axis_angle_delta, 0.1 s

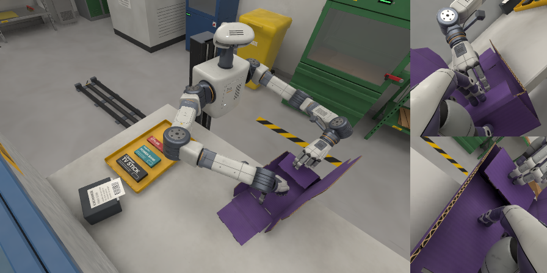R 599 -275 894, 19 0 -98, 13 99 2, 96, tips 15 -11 122, 23 103 125, 6 106 125, -10 40 66, -21 39 60. L 608 -107 958, -4 -33 -94, 12 94 -33, 36, tips 15 -18 124, 24 -68 125, 6 -70 125, -10 -40 66, -21 -39 59. Base. Camera 645 -782 1663, -44 50 -74, 69 72 8

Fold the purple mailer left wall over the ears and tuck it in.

right position: 0.1 -0.3 -1.6; rotation: -0.83 0.55 0.08 1.5; gripper: 8.7; thumb: 0.4 0.4 0.1; index: 0.0 -1.2 0.3; middle: 0.0 0.0 0.0; ring: 0.0 -0.1 0.0; little: 0.0 0.0 0.0
left position: 0.3 0.1 -1.4; rotation: 1.00 -0.09 0.00 9.4; gripper: 1.8; thumb: 0.0 -0.7 0.0; index: -0.1 0.0 0.0; middle: 0.0 0.1 0.1; ring: 0.0 0.0 -0.2; little: 0.0 0.0 -0.1
base: 0.0 0.0 0.0
